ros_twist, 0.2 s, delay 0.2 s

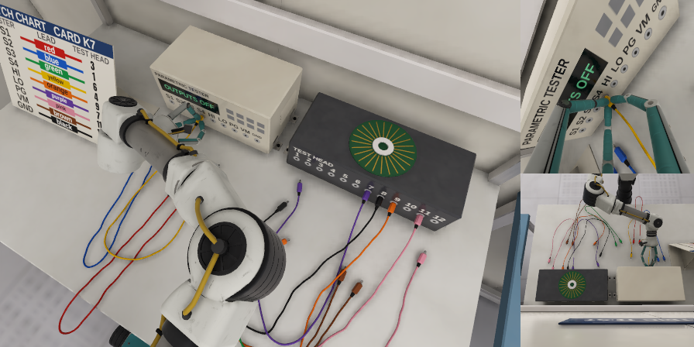R 749 108 59, 79 5 -61, -61 -3 -79, 6, tips 0 -3 196, 10 8 199, -10 7 199. Base. Camera 386 -288 724, 40 21 -89, 47 -88 0

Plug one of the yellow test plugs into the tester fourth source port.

twist: {linear: {x: -0.011, y: 0.003, z: 0.001}, angular: {x: 0.00, y: 0.00, z: 0.00}}
gripper: {position: 0.000}
thumb: {thumb_x: 0.000, thumb_y: -0.012, thumb_z: 0.002}
index: {index_x: 0.099, index_y: 0.045, index_z: 0.046}
middle: {middle_x: -0.100, middle_y: 0.037, middle_z: 0.050}
cmd_vel: {linear: {x: 0.000, y: 0.000}, angular: {z: 0.00}}
